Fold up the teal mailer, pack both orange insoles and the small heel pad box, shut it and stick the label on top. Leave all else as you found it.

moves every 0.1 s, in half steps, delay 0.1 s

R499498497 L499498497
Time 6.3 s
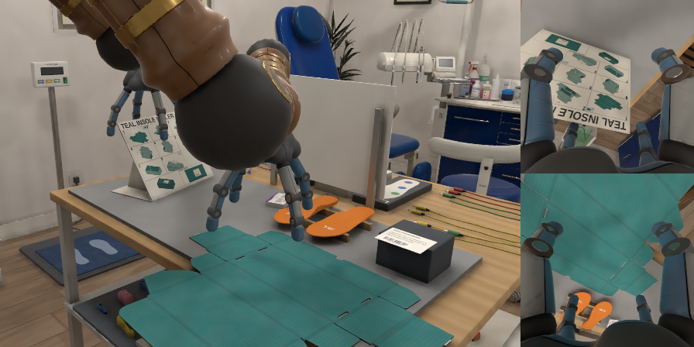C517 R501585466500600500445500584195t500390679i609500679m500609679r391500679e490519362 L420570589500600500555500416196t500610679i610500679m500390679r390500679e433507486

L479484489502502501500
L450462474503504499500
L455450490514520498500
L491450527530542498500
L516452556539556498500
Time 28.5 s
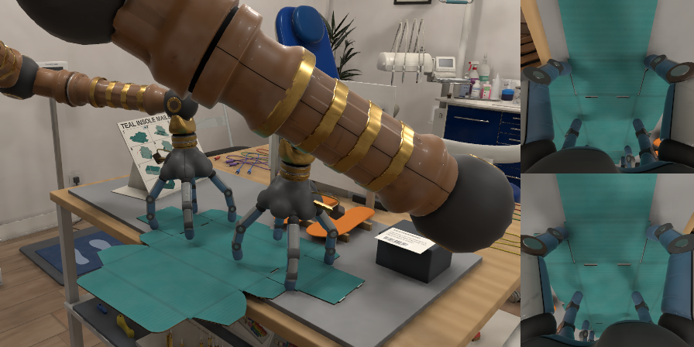C517 R510614480492599507401493492172t500401678i600497677m500593679r407500679e553545378 L456613526508599492491509599176t500598679i590492680m500402679r402500679e348532546

R469508533503496506500 L465512529498498495500m500497500
R472508528 L470512523i512508500
R477508522505498507500 L475514518
R484506514505498507500 L482514513
hold
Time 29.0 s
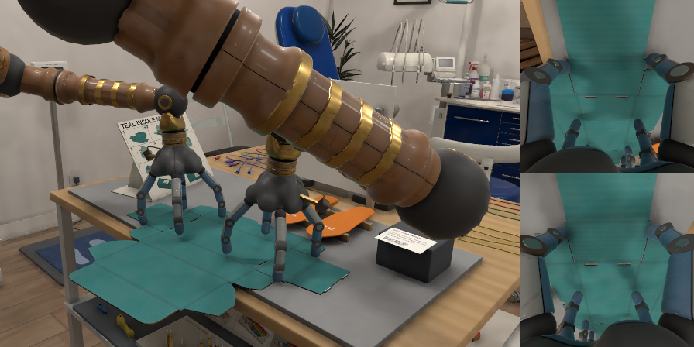C517 R506614486492599507401493490172t500401678i601497677m500593679r407500679e552546386 L451613531508599492490509599180t500599679i592492680m500400679r400500679e342531545

hold
hold
R493494505t500502501i495503502m500502500r498500500 L492498503t500503500i509504499m500499500r499500500
R493478505t500497501i500503503m500508501r492500501 L492484503t500506500i512504499m500495500r495500500
R495468502t500493501i508502502m500514500r486500500 L496470500t500508500i511504499m500492500r492500500
R497464496t500491501i512500501m500514500r486500500 L496464498t500507500i509504500m500492500r492500500
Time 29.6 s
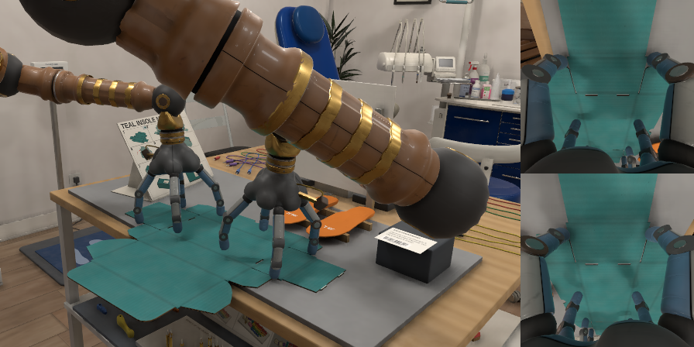C517 R505611488490599508401491489178t500400679i600500679m500598679r402500679e552545386 L450611532510599492490509599188t500604679i603496679m500396679r396500679e339530545

R498478495t500493500i508500500 L500476496i505503500
Rt500495500 Lt500502500m500499500r499500500
R501500498t500497499
hold
L498500499
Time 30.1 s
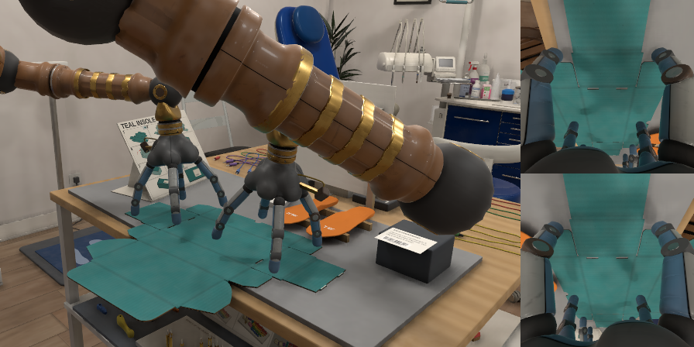C517 R505607487489599509401490489195t500390679i610500679m500610679r390500679e553544385 L450607531511599492490509599196t500610679i610500679m500391679r391500679e339529545

hold
R497500496
hold
hold
hold
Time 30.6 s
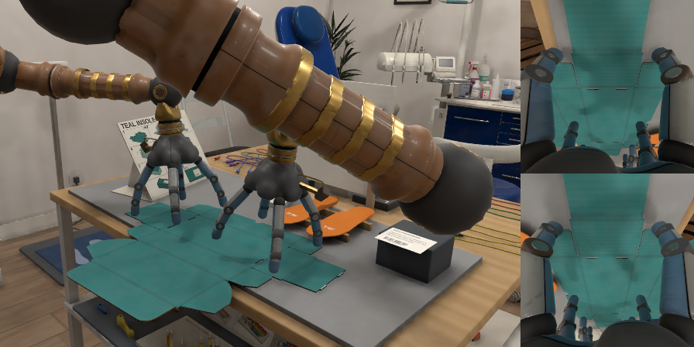C517 R505607487489599509401490489195t500390679i610500679m500610679r390500679e553544385 L450607532511599491490510599196t500610679i610500679m500391679r391500679e339529545

R497494494t500506500i494500500m500494500r506500500 L501494498t500494500i494500500m500505500r505500500
R491486491t500512500i489500500m500489500r511500500 L501490498t500488500i489500500m500511500r511500500
R489482490t500512500i489500500m500489500r511500500e506488505 L503488499i489500499m500511499r510500499
R489482490498500499500t500509499i490500499m500490499r510500499e505488507 L503488499t500491499i490500499m500510499r510500499
R488484489t500505499i490500499m500490499r510500499e502494505 L503488499499500502500t500494499i489500499m500510499r510500499
R485488485t500505500i490500500m500489500r511500500 L503488499t500494500i488500500m500512500r512500500
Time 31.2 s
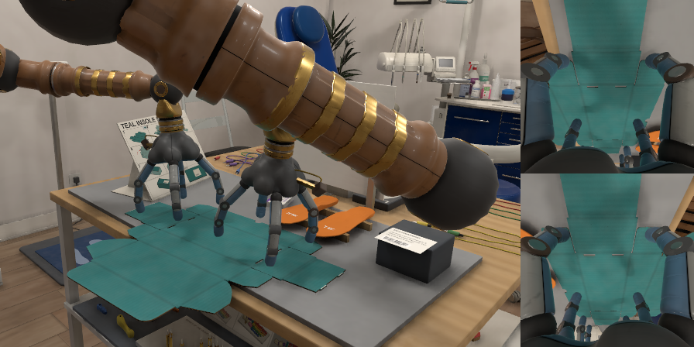C517 R503604485490599508401490489171t500405679i595500679m500595679r405500679e553542385 L450605532510599491490510599172t500596679i595500679m500405679r405500679e340527546

R479494480t500506500i488500500m500488500r512500500 L503488499t500494500i487500500m500512500r512500500
R473498474498498499500t500507500i488500500m500488500r512500500 L503488499t500493500i487500500m500513500r513500500
R469498473496500498500t500508500i489500500m500488500r512500500 L508490502498500504500t500492500i487500500m500512500r512500500
R468498474496500500500t500508500i488500500m500488500r512500500 L513494505495500504500t500492500i487500500m500512500r512500500
R470500475t500508500i488500500m500488500r512500500 L520496506495500504500t500491500i487500500m500512500r512500500
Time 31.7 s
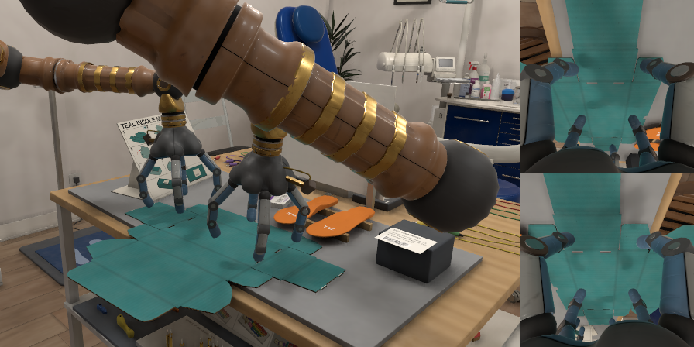C517 R495602479490599506401491490140t500416679i577500679m500576679r424500679e553544384 L453602532508599489490511599140t500584679i574500679m500425679r425500679e343526547

R471502474t500509500i488500500m500489500r511500500 L520496506497500505500t500491500i488500500m500512500r512500500
R469500473498500499500t500509500i495500500m500495500r505500500 L520496506497500505500t500490500i488500500m500512500r512500500
R469498473496500498500t500509500i496500500m500496500r504500500 L520496506497500505500t500490500i488500500m500512500r512500500
R468498474t500510500 L520496506497500505500t500489500i488500500m500512500r512500500e543488509
R469500473496500500500t500502500i493500499m500493499r507500499 L520496506496500507500t500488500i488500500m500512500r512500500
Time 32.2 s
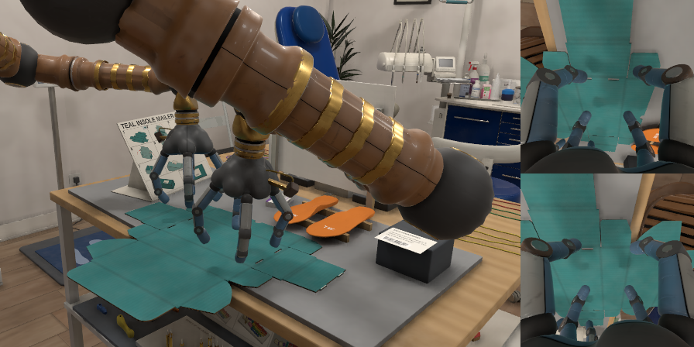C517 R488602473491599505401492490118t500428679i567500679m500566679r434500679e552546384 L457602534503599486489514598110t500570679i558500679m500441679r441500679e352524549

R469500473t500510499i481500497m500481497r519500497 L520496506496502507500t500488500i489500500m500512500r512500500
R469500473t500503500i500500501m500501500r499500500 L520496506495502504500t500488500i495500500m500505500r505500500
R469500473498498499500i505500501m500505501r495500501 L520496506497500505500t500488500i496500500m500505500r505500500
R469498473496498498500 L521496504497500505500t500488500m500503500r503500500
R468498474 L521496507497500505500t500498500i494500499m500507499r507500499
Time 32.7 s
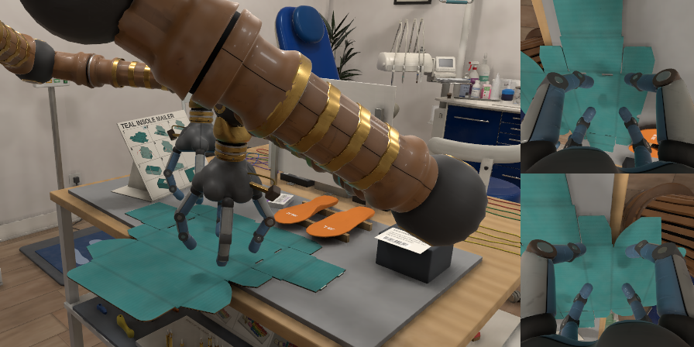C517 R479602465492600502401492489108t500435679i563500679m500563679r437500679e550548385 L464601536497598482489518598076t500549679i546500679m500454679r453500679e362522550

R468500474497500501500 L520496506497500505500t500491496i483500494m500518494r518500494
R469500473496500500500m500501500r499500500 L520496506497500505500t500499500i499500500m500501500r501500500
R471500474e498500512 L520496506497500505500t500491498i492500497m500508497r508500497
R468500474498500499500e509482518 L520496506495502506500t500503502i509500503m500491503r491500503
R469498473498500499500e514468525 L520496506495502504500t500501501m500493502
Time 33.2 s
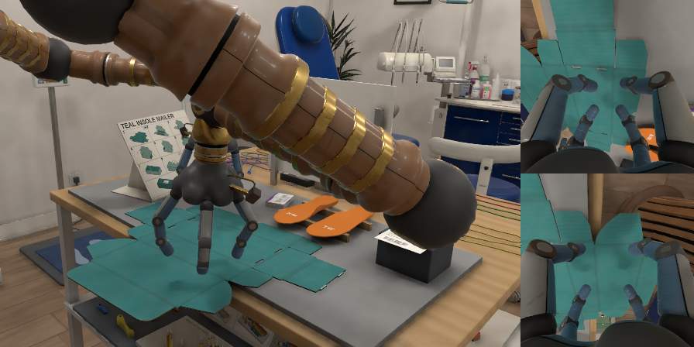C517 R471603459492600500401492490109t500435679i564500679m500564679r436500679e550548388 L469600538492597479489520597060t500542677i537500676m500463676r463500676e371521550

R469498473496500500500e507480522 L520498506497500505500
R471500474 L520498506497500505500
R468500474497500501500 L521496507497500505500
R469500473 L520496506497500505500
R469498473498500499500e500486525 L520496506497500505500
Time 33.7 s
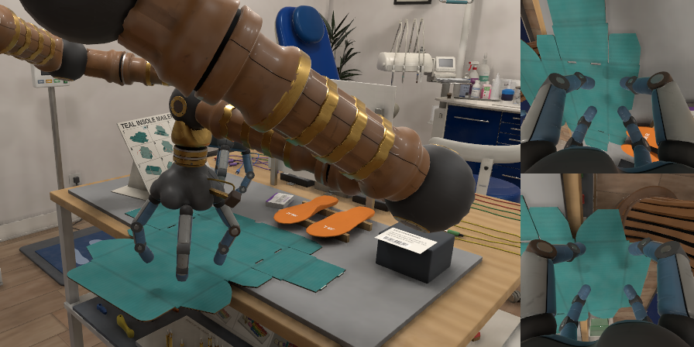C517 R463603452493600498401493490109t500435679i564500679m500564679r436500679e549547392 L474600540486596475488524596070t500545679i544500678m500456679r456500679e381520549

R469498473496500498500e508470536 L520496506497500505500
R468500474e502482530 L519496508497500505500
R468500474497500501500 L520496506497502505500
R469498473497498501500 L520496506497502505500
R469498473496498500500 L520496506497500505500
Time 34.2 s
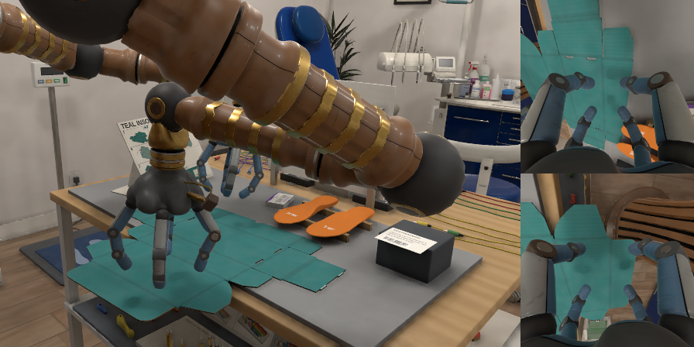C517 R454603444494600495401493490109t500435679i564500679m500564679r436500679e549545399 L480599542480594471487527595070t500545679i544500678m500456679r456500679e391519547

R468500474e493492530 L520496506496500507500
R470504475498500499500e501474537 L520496506496500507500
R483520484e501484519 L520496506497500505500
R494538495e501504494 L520496506497500505500
R499546497 L520498506497502505500
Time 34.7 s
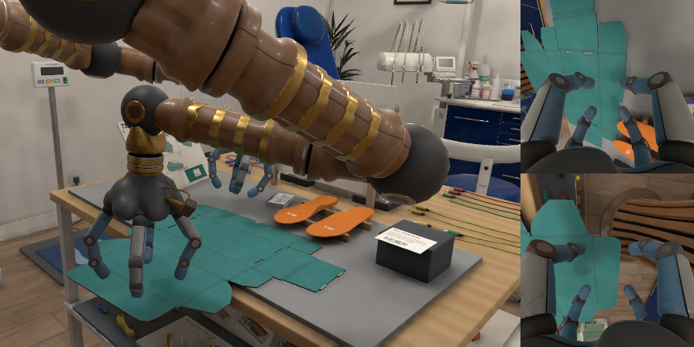C517 R448606440495600493401494489109t500435679i564500679m500564679r436500679e547543405 L485598544475591468485530594070t500545679i544500678m500456679r456500679e403518544

R499546497 L518502505497502505500
R499546497 L509524500e534506482
R498542499 L500550496e517518484
R498526499 L496562495e516530483
L494558495e513530484
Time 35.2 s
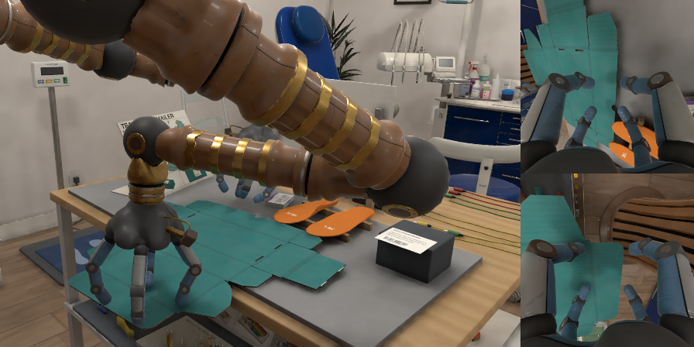C517 R448618440494600493401494489110t500435679i564500679m500564679r435500679e546547402 L488606545472590466485531594070t500545679i544500678m500456679r456500679e410521540

L485534481
L474510468
L467502460
R500494500t500500501 L469502461t500501501
R510462512 L479502475
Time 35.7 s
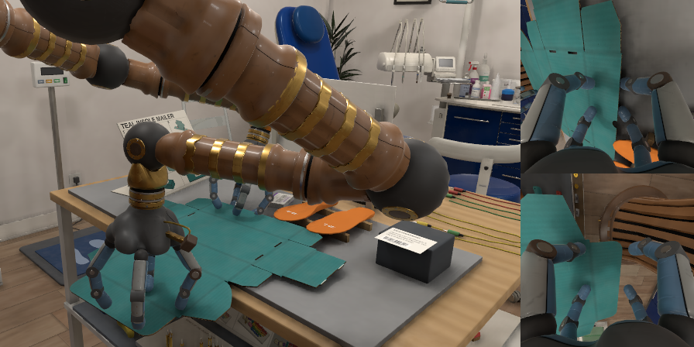C517 R448618440494600493401494490110t500435679i564500679m500564679r435500679e547546402 L483612539472590467486530594069t500544678i544500678m500456679r456500679e401525542

R521432525
R538446547
R554476565 L498502495
R561492573t500500499 Lt500502501r499500500
R562496575 Lt500502501
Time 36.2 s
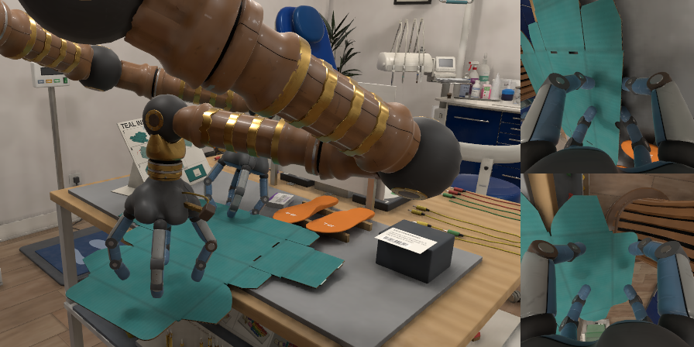C517 R458608452494600493401494489109t500435679i564500679m500564679r435500679e551537403 L482612537472590467486530594069t500544678i544500678m500455679r456500679e400525543

R562498575 Lt500503502
R563500574 Lr499500501
R561500573
R558504571
R548518559
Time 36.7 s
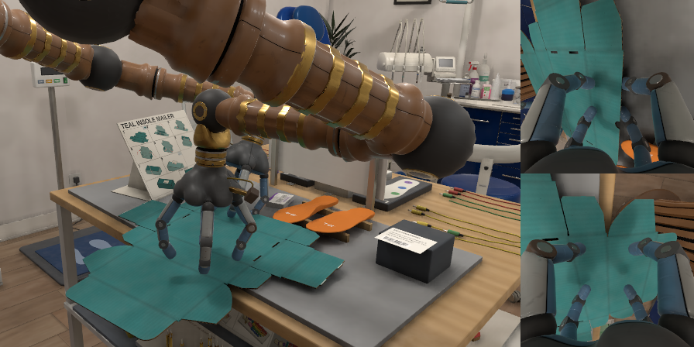C517 R476608472494600493401493489109t500435679i564500679m500564679r435500679e553531404 L482612537472590467486530594069t500544679i544500678m500455679r455500679e400525543

R535534541 Lt500504501
R517540520
R503538504
R499530497
Rt500498502r497496502 Lr500499499
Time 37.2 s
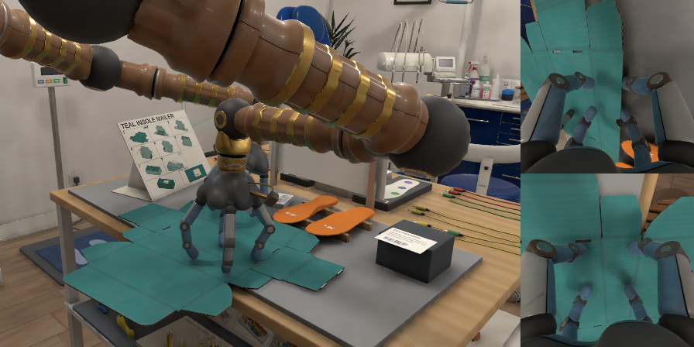C517 R482614480496600495401495490107t500437677i564500679m500564679r438503677e552533405 L482611537473590467486530594070t500545679i544500678m500455679r455501679e400525542

R499524497t500497502r496496502
Rr496495502
Rt500495502r495494502 Lr500498500
Rr494493503 Lt500503502
Rt500495503r494492503 L496502495
